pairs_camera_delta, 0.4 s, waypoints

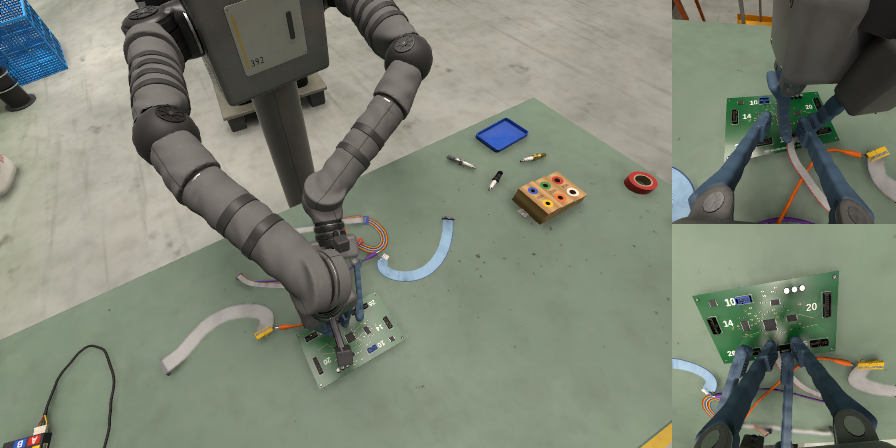R -2 207 662, 9 51 86, -88 45 -17, 21. L 19 188 653, 18 98 4, -98 18 -3, 40. Camera 692, -9 -56 -83

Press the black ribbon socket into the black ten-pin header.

R: position x=+0 y=+1 z=+0 rotation rx=+0.1 ry=+0.0 rz=+0.0 | L: position x=+1 y=+5 z=+11 rotation rx=+0.6 ry=+0.5 rz=-0.4 grip=+1
